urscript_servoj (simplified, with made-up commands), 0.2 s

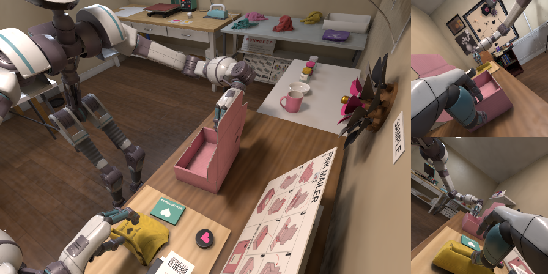R joints 78 60 -50 71 145 -83 -90, 725 -387 103, 4 59 -80, 3 80 59, 44, tips 22 26 153, 30 90 154, 5 91 154. L joints 71 41 -34 91 104 -74 -58, 740 155 89, 4 -37 -93, -7 93 -37, 30, tips 21 -33 153, 30 -83 155, 6 -83 155. Torso joints 435. Base. Camera 1099 -491 698, -42 61 -67, 85 53 -6
right: servoj([1.3698, 1.0444, -0.8754, 1.2313, 2.5235, -1.4401, -1.5730])
right: rq_move(160)
right: set_thumb([0.022, 0.026, 0.153])
right: set_index([0.030, 0.090, 0.154])
right: set_middle([0.005, 0.091, 0.154])
left: servoj([1.2354, 0.7174, -0.5909, 1.5833, 1.8150, -1.2988, -1.0041])
left: rq_move(191)
left: set_thumb([0.021, -0.033, 0.153])
left: set_index([0.030, -0.083, 0.155])
left: set_middle([0.006, -0.083, 0.155])
set_torso([0.435])
set_base([0.000, 0.000, 0.0000])

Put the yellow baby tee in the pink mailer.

right: servoj([1.3578, 1.0343, -0.8727, 1.2501, 2.5271, -1.4154, -1.5699])
right: rq_move(159)
right: set_thumb([0.021, 0.025, 0.154])
left: servoj([1.2373, 0.7161, -0.5943, 1.5813, 1.8118, -1.3009, -1.0019])
left: set_index([0.030, -0.083, 0.154])
